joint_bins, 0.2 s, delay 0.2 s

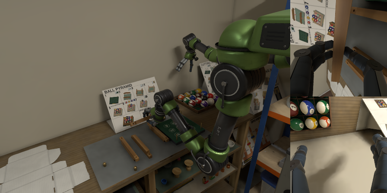R joints 0 72 37 -22 -96 -95, 832 -213 288, 16 31 -94, -10 95 30, 126, tips 0 -75 146, 12 74 147, -12 74 147. L joints 7 3 126 -2 -113 -2, 574 285 159, 82 11 -55, -55 -4 -83, 14, tips 0 16 145, 12 -16 146, -12 -16 146. Torso joints 647. Base. Camera -251 716 741, 80 -42 -43, -49 -87 -8

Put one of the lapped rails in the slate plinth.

128 128 128 128 128 128 255 128 128 128 128 128 128 128 128 128 127 127 132 118 130 69 0 128 128 128 128 128 128 128 128 128 128 128 128 128
